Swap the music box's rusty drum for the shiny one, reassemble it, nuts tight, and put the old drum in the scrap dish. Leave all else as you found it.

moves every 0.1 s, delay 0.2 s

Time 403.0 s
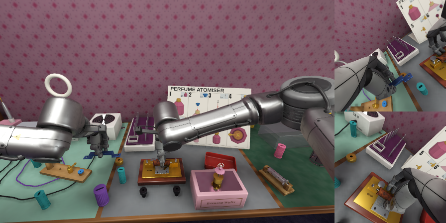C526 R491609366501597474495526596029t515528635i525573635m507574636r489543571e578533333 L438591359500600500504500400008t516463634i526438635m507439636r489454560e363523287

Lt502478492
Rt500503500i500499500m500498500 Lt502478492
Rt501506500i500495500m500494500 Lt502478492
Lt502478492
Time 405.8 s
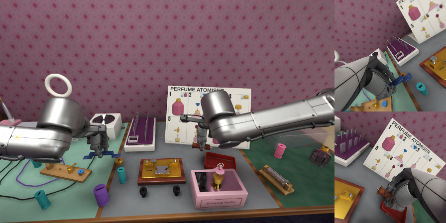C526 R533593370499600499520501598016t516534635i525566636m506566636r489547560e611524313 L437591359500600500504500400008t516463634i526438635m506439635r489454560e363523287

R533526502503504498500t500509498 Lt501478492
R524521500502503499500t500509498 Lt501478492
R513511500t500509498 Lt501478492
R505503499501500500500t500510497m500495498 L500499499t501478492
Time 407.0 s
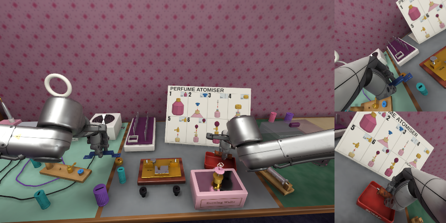C526 R554605372502600508529491595016t516534635i526566635m507566636r489547560e624533305 L437591359500600500504500400008t516463634i526438635m507439636r489454560e362523287

Rt500510497 Lt500478492
Rt500509497 Lt500478492
R500503499t499509497 Lt500478492
R500514499t499509497 Lt500478492
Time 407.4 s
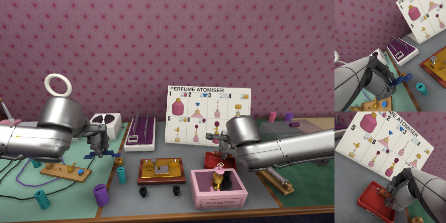C526 R554605372502600508529491595016t516534634i525566635m507566636r489547560e624533305 L437591359500600500504500400008t516463634i526439635m508439636r489454560e362523287

R500522499t499510498 Lt500478492
R501523499t499510498 Lt500478492
R500517499t499510498e496509506 Lt500478492
R500511499t499510497 Lt500478492
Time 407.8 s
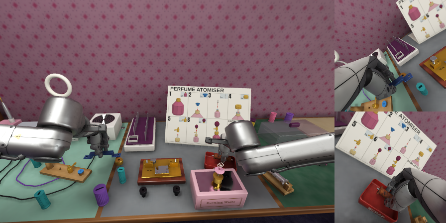C526 R554611372502600508529492595016t516534634i525566635m507566636r489547560e623536306 L437591359500600500504500400008t516463634i526439635m508439636r489454560e363523287

R500505499t499510497 Lt500478492
Rt499510497 Lt500478492
R500500499t499509497 Lt500478492
Rt499509497 Lt500478492
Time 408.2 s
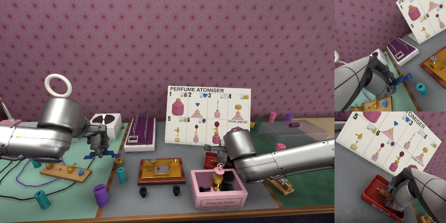C526 R554617372502600508529491595016t516534634i525566635m507566636r489547560e623539307 L437591359500600500504500400008t516463634i526439635m508439636r489454560e362523287

Rt499509498 Lt500478492
Rt499505499i500498499m500497499 Lt500478492
Rt500501500i500499500m500499500 Lt500478492
Rt500500499i500501500m500501500 Lt500478492
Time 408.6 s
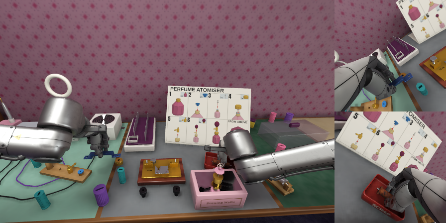C526 R554617372502600508529491595016t516534634i525566635m507566636r489547560e623539308 L437591359500600500504500400008t516463634i526439635m508439636r489454560e362523287

Rt500499500i500501500 Lt500478492
Ri500502500m500501500 Lt500478492
Rt500499500m500501500 Lt500478492
Rt500497500i500503500m500504500 Lt500478492
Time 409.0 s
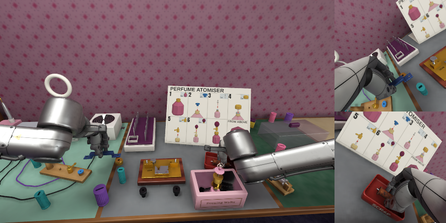C526 R554617372502600508529491595019t516532634i526567635m507567636r489547560e623539308 L437591359500600500504500400008t516463634i526439635m508439636r489454560e362523287

Ri500503500 Lt500478492
Rt500499500r500498505 Lt500478492
Lt500478492
R500494499m500501500r500499506 Lt500478492
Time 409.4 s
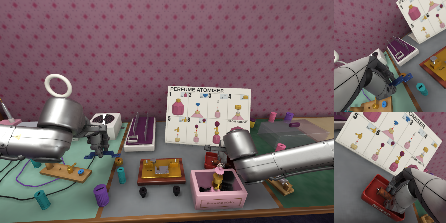C526 R554617372502600508529491595024t515530634i526570635m507570636r489547560e623539308 L437591359500600500504500400008t516463634i526439635m508439636r489454560e362523287

R500485499r500499504 Lt500478492
R503476498500498500500r500499503 Lt500478492
R507471496500492500500r500499503 Lt500478492
R513468493499482500500r500499503 Lt500478492
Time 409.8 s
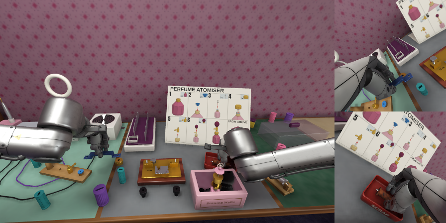C526 R554614372502600508529491595025t515530634i526571636m507571636r489545567e623538307 L437591359500600500504500400008t516463634i526439635m508439636r489454560e362523287

R522464490499471500500 Lt500478492
R529465487498463500500e531477441 Lt500478492
R532471486498460500500r500500501 Lt500478492m498512494
R529479488498460500500 Lt500478492
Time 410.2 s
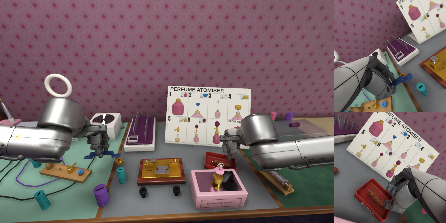C526 R559602370501600507505493600025t515530634i526571636m507571636r489543571e632531293 L438591359500600500504500400008t516463634i526439635m508439636r489454560e363523287

R524488491499463500500 Lt500478492
R520493493499465500500 Lt500478492
R519496493499467500500 Lt500478492
R519497492499467500500 Lt500478492
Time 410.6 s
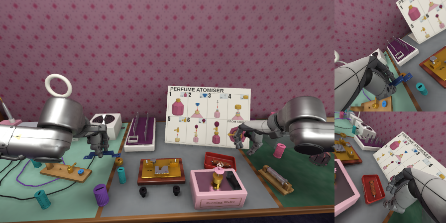C526 R571593365498600505451495587025t515530634i526571636m507571636r489543571e640524274 L437591359500600500504500400008t516463634i526438635m506439635r489454560e362523288

R520498490498465499500 Lt500478492
R520499489498461499500 Lt500478492
R520501489498459499500 Lt500478492
R522504490499460498500 Lt500478492
